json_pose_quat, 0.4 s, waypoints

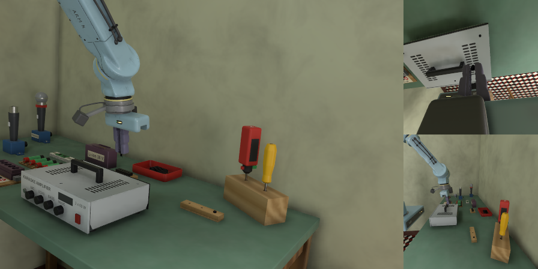R 480 -87 166, 14 0 -99, 0 -100 0, 8. Base. Camera -45 -663 352, 82 55 -18, 57 -82 10
{"arm": {"position": [0.480, -0.087, 0.166], "rotation": [0.001, -0.998, -0.001, -0.069], "gripper": 0.008}, "base": [0.000, 0.000, 0.000]}

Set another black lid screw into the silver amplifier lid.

{"arm": {"position": [0.397, -0.011, 0.137], "rotation": [0.003, -0.998, -0.002, -0.067], "gripper": 0.005}}
